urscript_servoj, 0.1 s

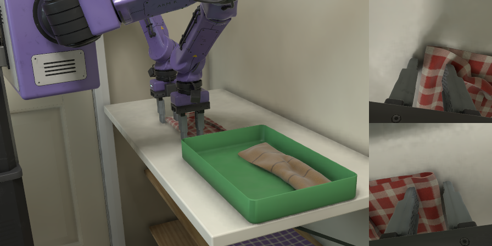R joints 106 24 48 114 -74 -61 20, 392 -81 14, 1 0 -100, -99 14 -1, 36. L joints 125 2 25 112 -47 -30 -25, 414 105 14, 1 0 -100, 99 -14 1, 35. Torso joints 753. Base. Camera -156 -1108 426, 43 85 -31, 88 -47 -5
servoj([1.8518, 0.4140, 0.8452, 1.9938, -1.2852, -1.0703, 0.3428]) # right
rq_move(158) # right
servoj([2.1884, 0.0269, 0.4314, 1.9569, -0.8195, -0.5223, -0.4368]) # left
rq_move(160) # left
set_torso([0.753])
set_base([0.000, 0.000, 0.0000])

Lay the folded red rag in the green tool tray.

servoj([1.8462, 0.4164, 0.8458, 1.9813, -1.2771, -1.0697, 0.3258]) # right
servoj([2.1721, 0.0361, 0.4345, 1.9383, -0.8119, -0.5370, -0.4497]) # left
rq_move(159) # left
set_base([0.000, 0.000, -0.0001])
